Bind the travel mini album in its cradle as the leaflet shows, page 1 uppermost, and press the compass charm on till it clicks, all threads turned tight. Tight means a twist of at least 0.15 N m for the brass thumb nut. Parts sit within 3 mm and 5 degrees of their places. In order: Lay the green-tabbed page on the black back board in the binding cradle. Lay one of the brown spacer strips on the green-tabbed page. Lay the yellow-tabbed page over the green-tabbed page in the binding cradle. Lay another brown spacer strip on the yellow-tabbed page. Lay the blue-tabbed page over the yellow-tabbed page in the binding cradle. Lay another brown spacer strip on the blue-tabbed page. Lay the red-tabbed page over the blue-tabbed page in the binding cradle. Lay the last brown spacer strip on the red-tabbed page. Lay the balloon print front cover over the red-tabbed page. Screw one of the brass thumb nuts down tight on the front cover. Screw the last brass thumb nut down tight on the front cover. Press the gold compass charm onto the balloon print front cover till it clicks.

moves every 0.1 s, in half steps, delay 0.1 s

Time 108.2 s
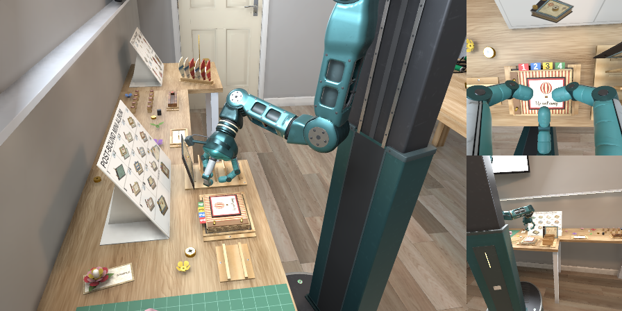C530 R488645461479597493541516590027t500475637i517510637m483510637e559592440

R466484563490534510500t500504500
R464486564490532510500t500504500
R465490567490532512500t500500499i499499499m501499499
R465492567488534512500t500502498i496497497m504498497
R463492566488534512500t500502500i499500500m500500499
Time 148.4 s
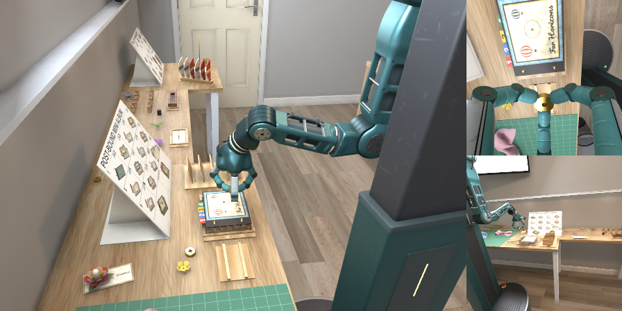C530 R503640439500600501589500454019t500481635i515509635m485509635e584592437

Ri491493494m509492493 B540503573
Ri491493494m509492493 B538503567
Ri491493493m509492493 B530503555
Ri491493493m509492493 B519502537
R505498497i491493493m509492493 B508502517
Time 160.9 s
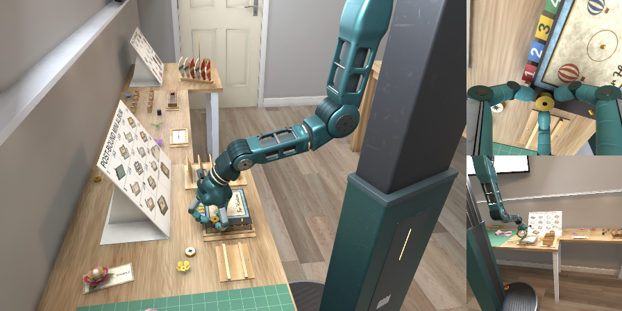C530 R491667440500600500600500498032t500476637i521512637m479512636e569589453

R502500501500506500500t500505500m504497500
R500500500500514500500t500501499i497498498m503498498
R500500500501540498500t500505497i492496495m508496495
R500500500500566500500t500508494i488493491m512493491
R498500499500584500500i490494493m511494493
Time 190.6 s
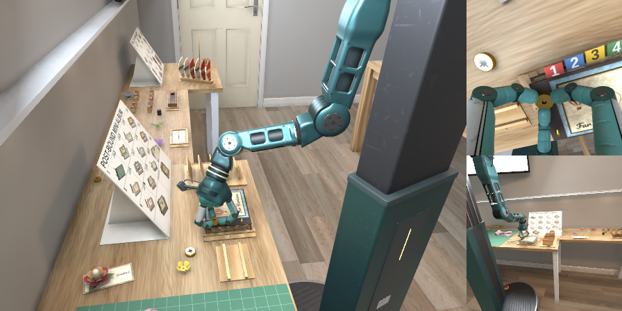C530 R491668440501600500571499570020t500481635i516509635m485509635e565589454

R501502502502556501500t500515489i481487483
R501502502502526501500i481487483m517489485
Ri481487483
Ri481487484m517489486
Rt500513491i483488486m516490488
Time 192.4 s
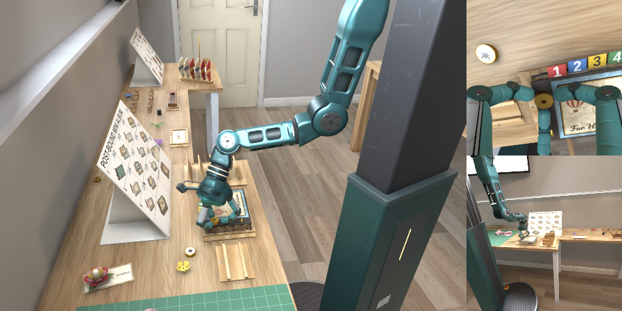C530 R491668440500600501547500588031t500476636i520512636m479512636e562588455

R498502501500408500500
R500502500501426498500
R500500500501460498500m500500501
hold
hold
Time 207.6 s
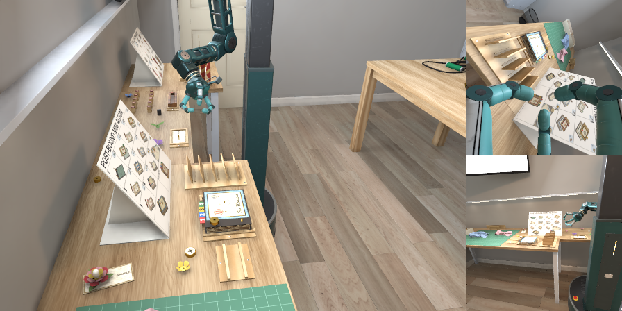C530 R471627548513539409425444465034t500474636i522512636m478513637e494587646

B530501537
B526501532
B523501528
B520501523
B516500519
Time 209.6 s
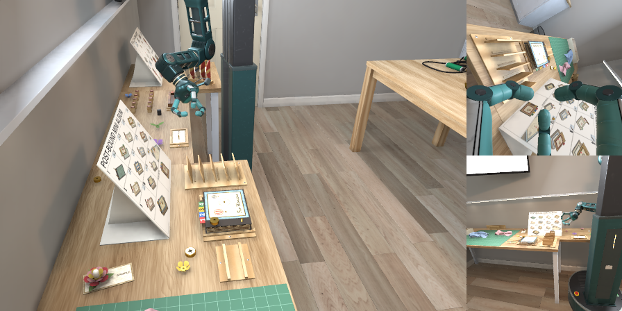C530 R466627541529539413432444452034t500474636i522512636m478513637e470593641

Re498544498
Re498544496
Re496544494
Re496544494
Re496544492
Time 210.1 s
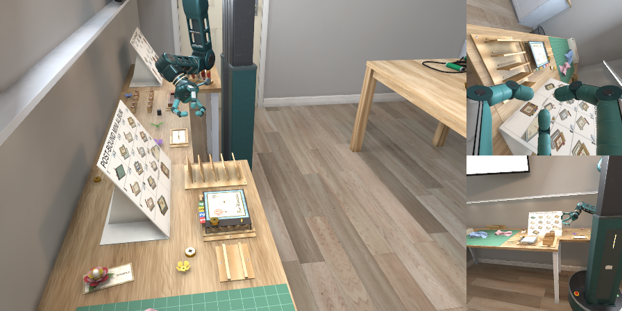C530 R466627541529539413433444452034t500474636i522512636m478513637e469604640

Re494542490
Re494538492
Re496530492
R500502500e496524494
Re496518494
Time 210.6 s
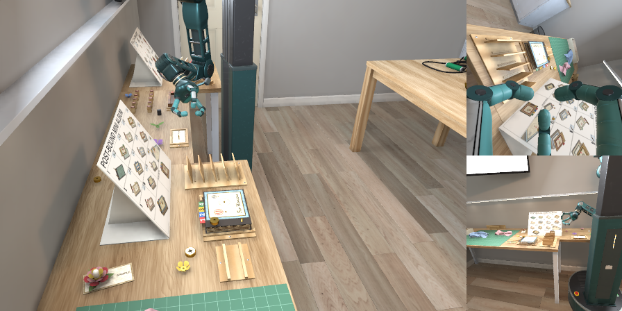C530 R466627541529539413432444452034t500474636i522512636m478513637e468615638

hold
hold
hold
hold
R464522500506514500500t500503500i498499501m503499500
R426542502512528500500t500505500i496498501m504497500
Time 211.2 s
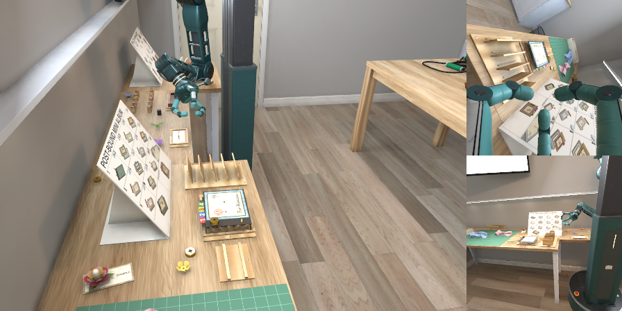C530 R466627541529539413432444452034t500474636i521512636m478513637e468617637

R408550504514534500500t500505500m504497500
R408550506516534498500t500504500i495497500m505497500
R408550508516534498500t500503500i495497500m505497500
R408548508516534498500t500503500
R408548508514534496500t500500499i497498498m502499498
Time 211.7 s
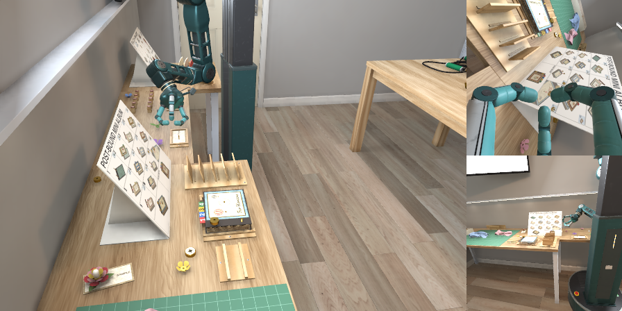C530 R443639542506550413420450466021t500481637i516509637m484509637e469617634

R406548508514534496500t500504497i493496495m507496495
R406546510514534496500t500500499i499499499m501499500
R406544510514532494500t500503499i497498498m504498498
R406542512512532494500t500500502i504502503m497502503
R406542514512530494500i503502502m497502502
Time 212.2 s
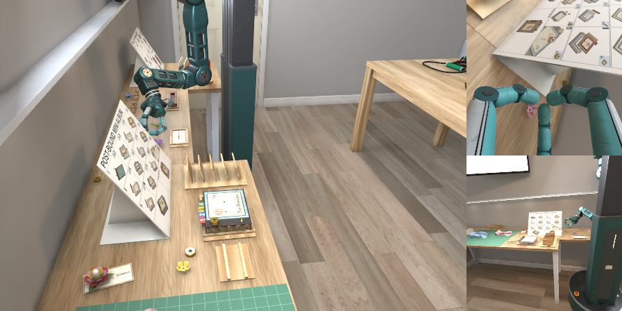C530 R418652545483560422411457486011t500484635i511506634m489506635e464618627

R406542516510530494500
R404540520510530494500
R406540524510528492500
R414536526510526494500
R446522518506516496500
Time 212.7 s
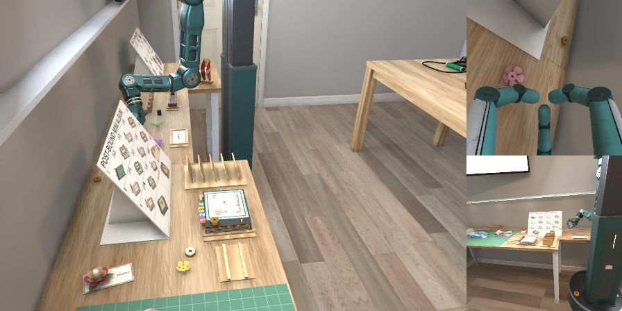C530 R392663550468568434407463507015t500484636i514508636m486508636e453618620

R480506506
hold
hold
hold
hold
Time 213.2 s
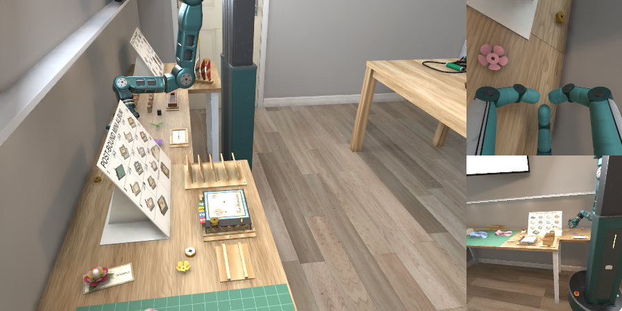C530 R385666552465571438407465512016t500484636i514508636m486508636e449618618

Rt500508507i493496501m507496501
hold
Rt500508506i493496501m507496501
Rt500508503i493496501m507496501
Rt500505502i493496501m507496501
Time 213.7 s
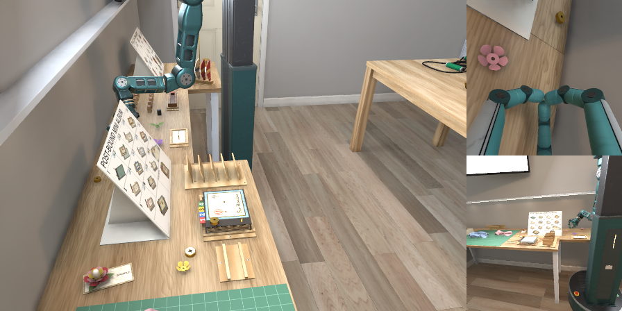C530 R385666552465571438407465512001t500491644i508504638m492505638e449618618

Rt500504501i492496501m508496501
Ri493496501m507496501
Ri495497501m505497501
Rt500503498i497498502m503498502
Rt500503499i498499502m502499502
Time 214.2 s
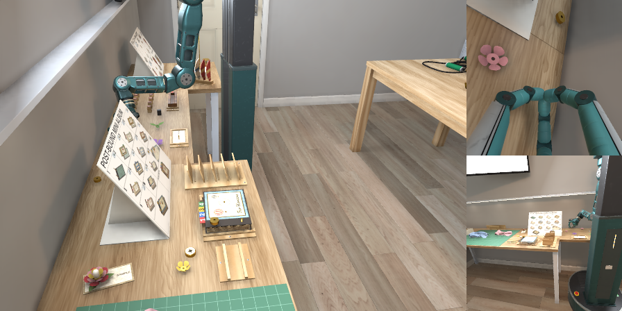C530 R385666552465571438407465512000t500492649i506504645m494504645e449618618

Rt500501501i499500503m501500503
Rt500499502i500500503m500500503
R498500496t500499502i501501503m499501503
R490504474i502501502m499501502
R480506450i501501502
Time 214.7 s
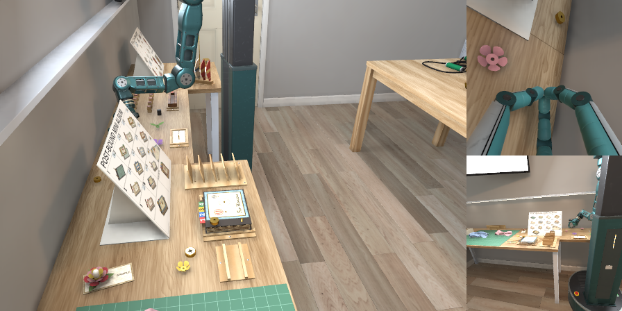C530 R385666552465571438407465512003t500490652i508505651m492505651e448618618

R476508438
R476508436
R480506436
R484504436
R492504436
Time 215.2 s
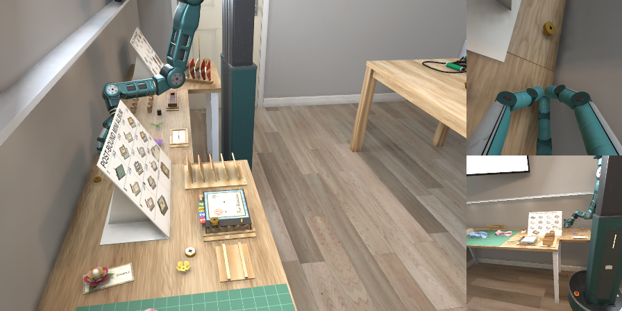C530 R379668535465571439407465512004t500490653i509505653m491505652e439615610

R498502434
R504500434
R506500434
R508500434
R508498438
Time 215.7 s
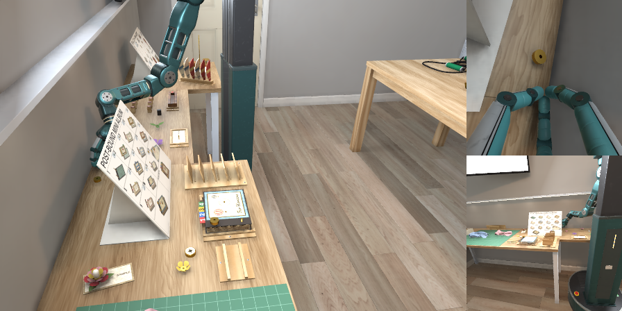C530 R379669517465571439407465512004t500490653i509505653m491505652e432610599

R506498460
hold
hold
hold
hold
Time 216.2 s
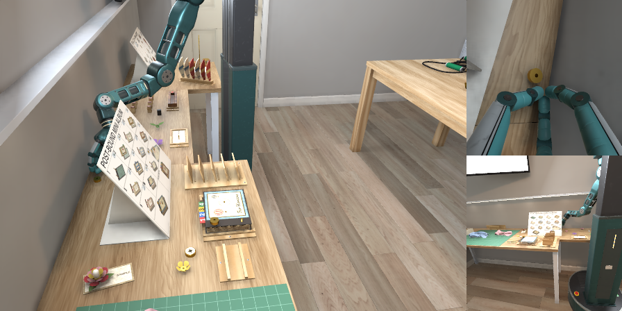C530 R380668510465571438407465512004t500490653i509505653m491505652e430608594

R500500482
R502500462
R502498454
R502500456
R502502460
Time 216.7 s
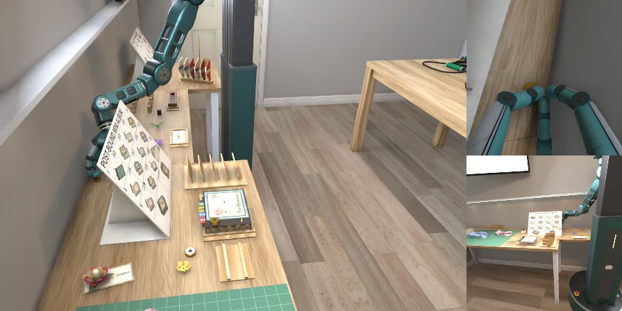C530 R380668503465571438407465512004t500490653i509505653m491505652e428605589

R502504468
R502512482
R500518496
R498516510
R496510522
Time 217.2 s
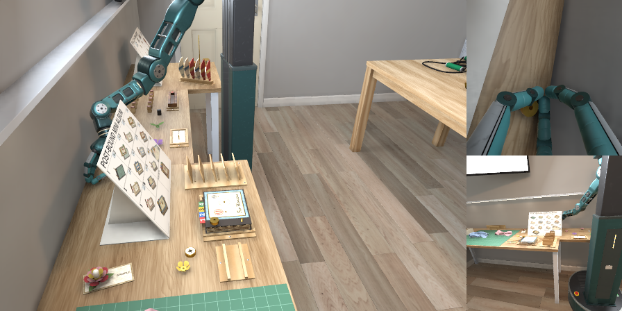C530 R381671498465571438407465512004t500490653i509505653m491505652e424599582

R496506536
R496502542t500499500
R496502546
R494502546t500498500
R494502546t500498501
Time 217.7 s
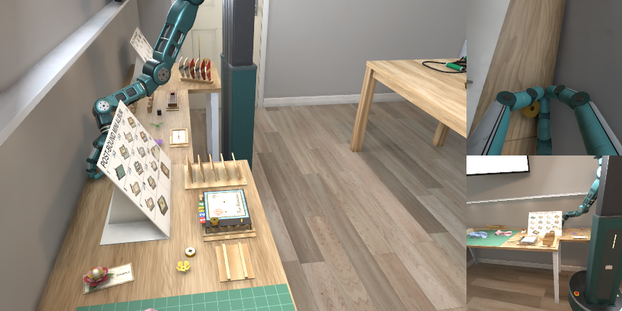C530 R379672507465571438407465512004t500490652i509505653m491505652e427604589

R496502544t500498501
R496502544
R494502546
R494502546t500499501
R496502544t500500501
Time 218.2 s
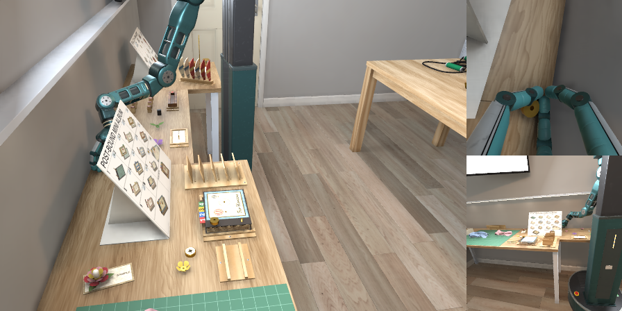C530 R378672519465570438407465512004t500489652i509505653m491505652e430609598

R496502546
R496502546t500500501
R498502544
R502502544t500499500
R508502544t500498499
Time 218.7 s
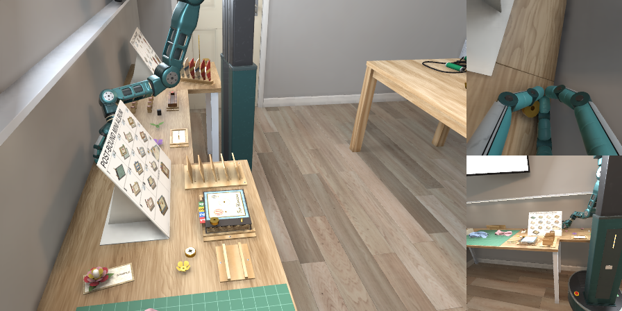C530 R377672531465570438407465512003t500491653i509505653m491505652e434613605

R510502542t500497499
R514502542t500496499
R516500542t500497500
R516500542t500499501
R516500540t500501502
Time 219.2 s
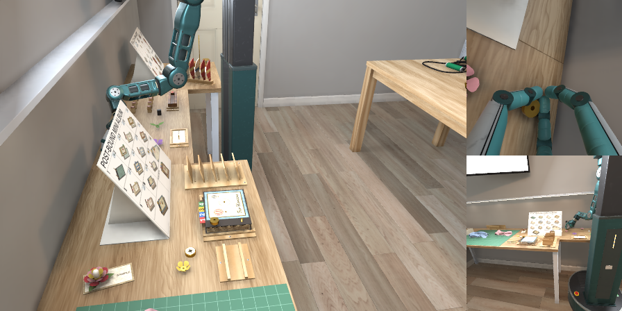C530 R381672543465571438407465512005t500488651i509505653m491505652e441616612

R516502540t500503502
R516496538t500504502
R510468526
R502442510t500501500
R498456502t500498499
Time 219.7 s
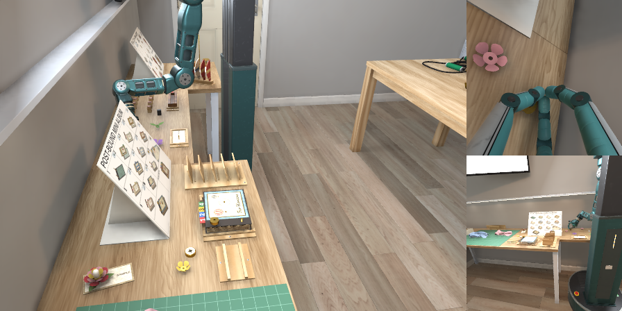C530 R384668551465570438407465512003t500492654i509505653m491505652e447618617

R498484498
Rt500498499
hold
R500500500502496504500t500497497i505503493m494503494
R502494502516476524500t500488488i514508483m486508484
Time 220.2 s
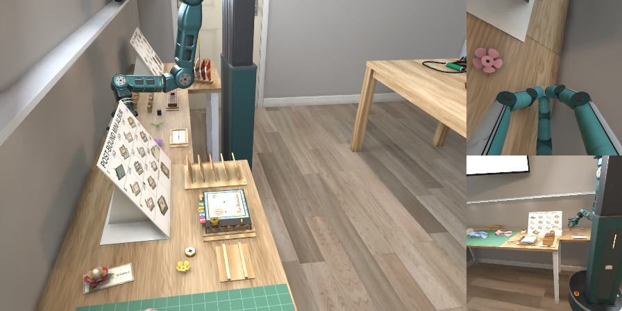C530 R384664551465571438407465512004t500490653i509505653m491505652e447618617

R504490504530454544500t500486485
R504490506538442552500t500487490m490506492
R504494506540438552500i505503498
R504494504544436550500t500498499
R504496504546436546500
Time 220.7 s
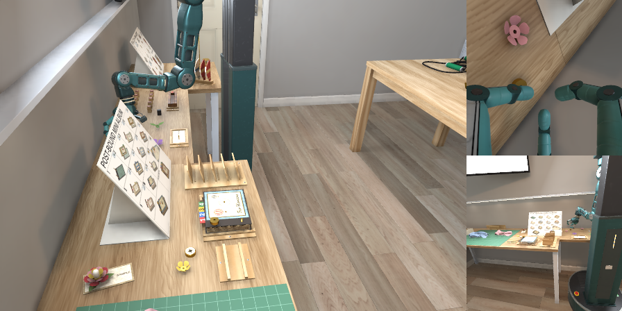C530 R385662553463573443435436459035t500474639i523513636m478513637e448618616

R502496504548436540500t500500499
R502498506552434534500t500500499
R502498504554432528500
R502500504554430520500
R502502504552428512500
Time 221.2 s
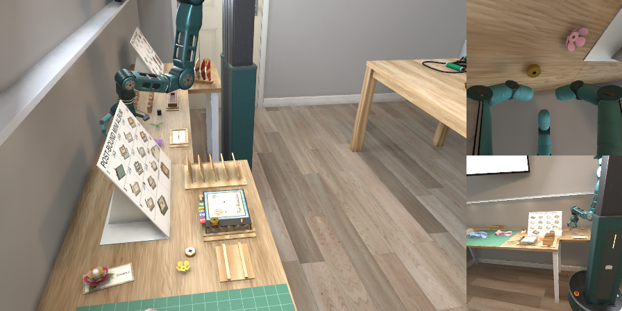C530 R386662554469585458497455411036t500474637i523513636m477513637e448617611

R500502504552426506500
R502504502550424498500
R502504502548424490500
R500508502546424484500
R500508502540428482500
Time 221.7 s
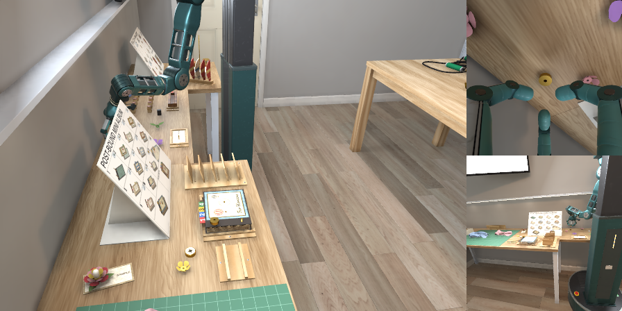C530 R387663556491599486559494420036t500474637i523513636m477513637e443614602

R502506502524454488500
hold
R502500502502498498500
R500500502500500500500
hold
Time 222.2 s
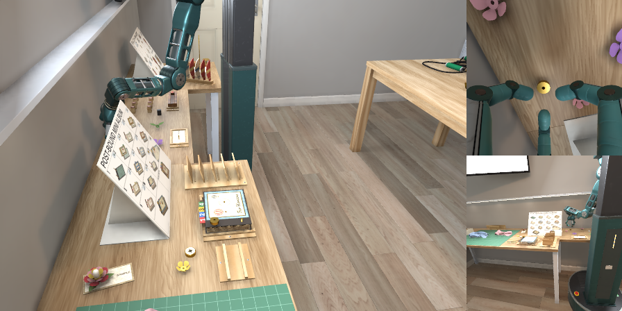C530 R387664557500600501579500439036t500474637i523513636m477513637e441613598

R500500500
hold
hold
R500524496
R498548494
R498552494
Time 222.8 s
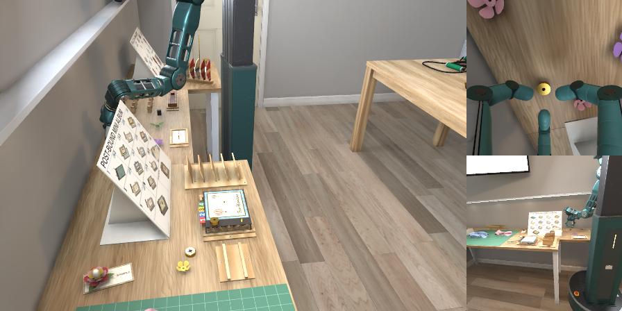C530 R387667556500600500579500439036t500474637i523513636m477513637e441613598

R500544494
R500536498
R500528500
R500516500
hold
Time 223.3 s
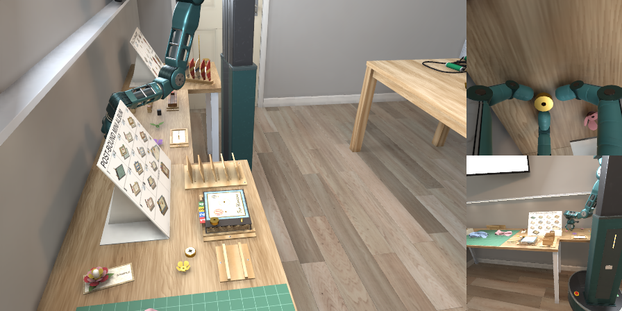C530 R387677555500600500579500439035t500474636i523513636m478513636e440612597

Rt500499500
hold
Rt500502501i498499501m502499501
Rt500505501i496498501m504498501
hold
Rt500504500i496498500m504497500
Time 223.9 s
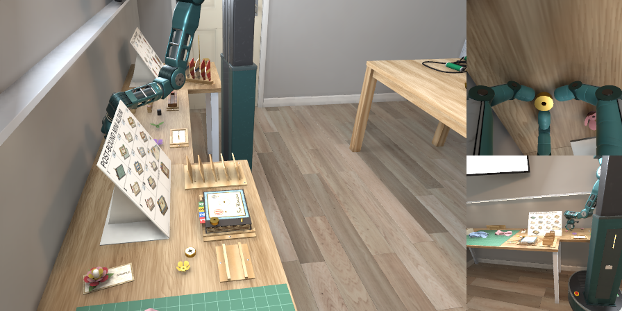C530 R387677555499600500579500439030t500477637i521512636m480512636e440612597

Rt500503500i496498500m504497500
Rt500503500i496498500
Rt500501500i499500500m501500500
Rt500504497i493496495m508496495
Rt500510493i486492489m515491489
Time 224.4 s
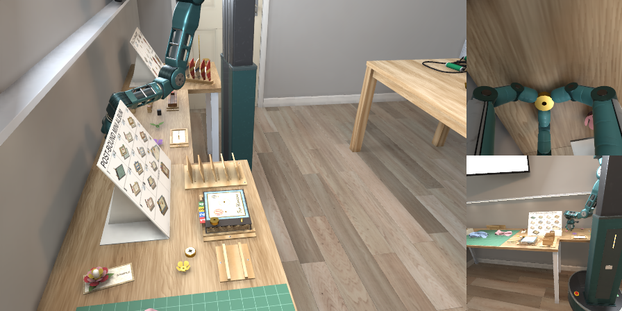C530 R387677555499600500579500439022t500481636i517510636m483510636e440612597

Rt500512491i483490487m517490486
Rt500510493i485491490m515491489
Rt500509494i487492491m513492490
Rt500509495i488493492m513493492
Rt500508495m512493492
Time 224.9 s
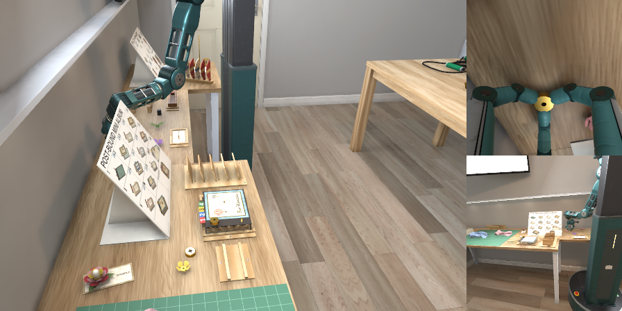C530 R387678555500600500579500439019t500482635i515509634m486508634e440612597

hold
R500494500i489493493m511493493
R500486500t500507496i489494493
R500474500m511493493
R506462500500498500500i490494494m510494493
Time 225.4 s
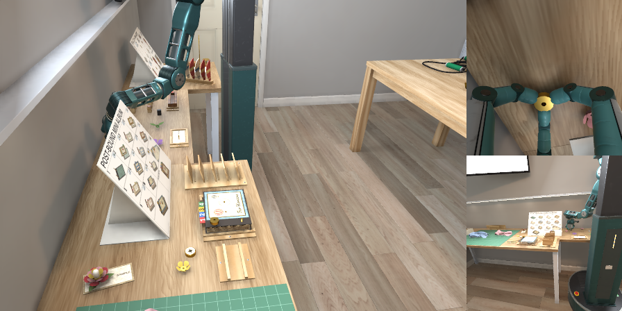C530 R387676555500600500579500439019t500481635i515509635m485508635e440612597

R540454496500480500500
R578454494500460500500i491494494
R598454496500448500500i491494494
R602456498500444498500i491494494m509494494
R600456498500442498500t500506496i491494494m509494494
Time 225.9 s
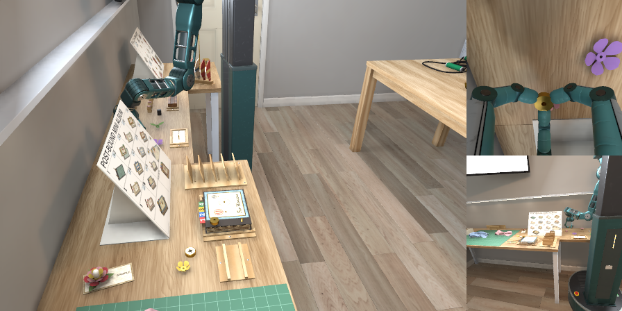C530 R403664554499600500593501464019t500481635i515509635m485508635e449616604

R600456498500438498500i491494494m509494494
R600456496500432498500
R600456494500428498500
R598454486500424498500
R596454476500418498500
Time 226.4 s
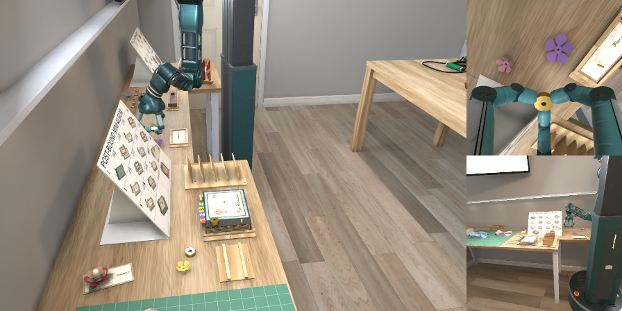C530 R429652553500600500597500523019t500481635i515509635m485508635e458618617

R594458464500416498500
R594462454500418498500
R594468448500420498500
R590476450500426498500i491494494m509493494
R558486468498452498500i491493494m509493494
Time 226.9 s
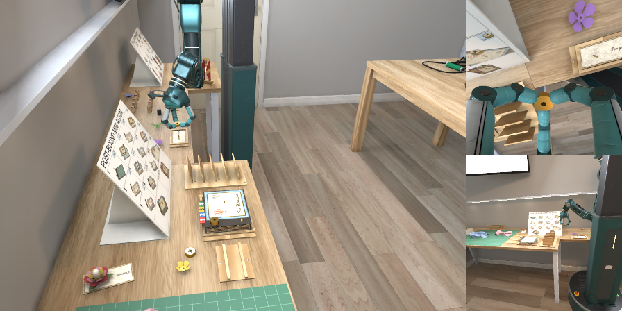C530 R454642543499600500556500583019t500481635i515509635m485508635e460618615

Ri491493493m509493493
Ri491493493m509493493
Ri492493494m509493493
Rt500507496i492493494m509493493
Ri491493494m509493493 B498500497
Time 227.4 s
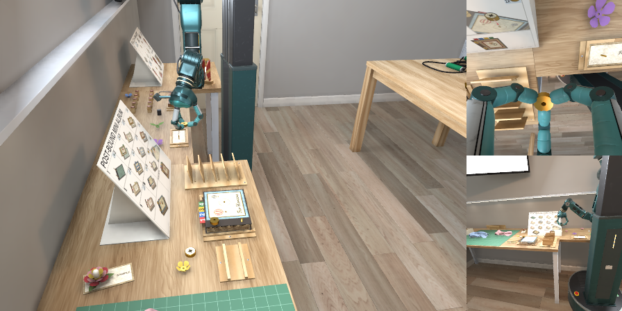C530 R459641540500600500544500590019t500481635i515509635m485508635e461618612

Ri491493494m509493493 B495500493
Ri491493494m509493494 B491500487
Ri492493494m509493494 B487500482
Ri492493494m509493494 B483500476
Ri492493494m509493493 B480501471
